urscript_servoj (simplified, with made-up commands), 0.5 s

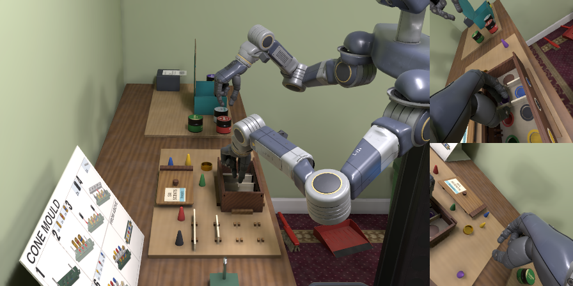R joints 61 72 -57 109 67 -92 20, 481 -250 218, 0 0 -100, 96 27 0, 6, tips 15 32 125, 16 61 125, 6 43 75, -10 40 66, -21 39 60. L joints 32 69 -85 93 85 -60 -25, 452 -10 73, 0 -4 -100, -17 99 -4, 15, tips 15 -32 124, 24 -62 125, 6 -61 125, -10 -41 65, -22 -39 59. Torso joints 510. Base. Camera 602 1225 755, -5 -91 -42, -100 4 4
right: servoj([1.0605, 1.2512, -0.9914, 1.9091, 1.1635, -1.6063, 0.3439])
right: rq_move(240)
right: set_thumb([0.015, 0.032, 0.125])
right: set_index([0.016, 0.061, 0.125])
right: set_middle([0.006, 0.043, 0.075])
right: set_ring([-0.010, 0.040, 0.066])
right: set_little([-0.021, 0.039, 0.060])
left: servoj([0.5662, 1.1989, -1.4818, 1.6222, 1.4812, -1.0416, -0.4435])
left: rq_move(216)
left: set_thumb([0.015, -0.032, 0.124])
left: set_index([0.024, -0.062, 0.125])
left: set_middle([0.006, -0.061, 0.125])
left: set_ring([-0.010, -0.041, 0.065])
left: set_little([-0.022, -0.039, 0.059])
set_torso([0.510])
set_base([0.000, 0.000, 0.0000])

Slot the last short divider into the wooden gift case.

right: rq_move(239)
right: set_index([0.016, 0.062, 0.125])
left: servoj([0.7192, 1.2648, -1.4822, 1.7741, 1.3020, -1.0412, -0.0101])
left: set_ring([-0.010, -0.040, 0.065])
left: set_little([-0.021, -0.039, 0.058])
set_base([0.000, 0.000, 0.0001])
